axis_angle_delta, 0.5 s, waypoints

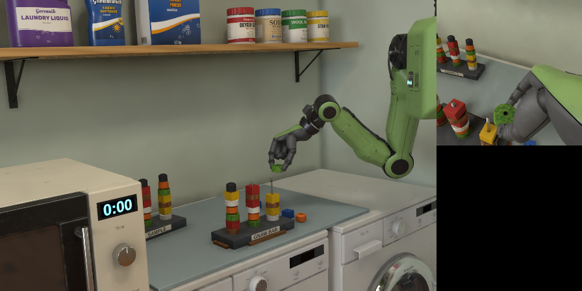R 447 -215 199, 33 31 -89, 69 -72 1, 18, tips 15 23 124, 15 67 126, 7 45 63, -10 43 56. Base. Camera 587 1205 508, 3 -99 -17, -100 -2 -5

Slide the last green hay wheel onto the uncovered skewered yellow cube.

position: 2.0 1.9 -0.5; rotation: 0.08 0.04 1.00 3.8; gripper: 0.3; thumb: 0.1 1.7 -0.4; index: 0.3 -1.8 -0.5; middle: 0.0 0.0 0.0; ring: 0.0 -0.1 0.0
base: 0.0 0.0 0.0
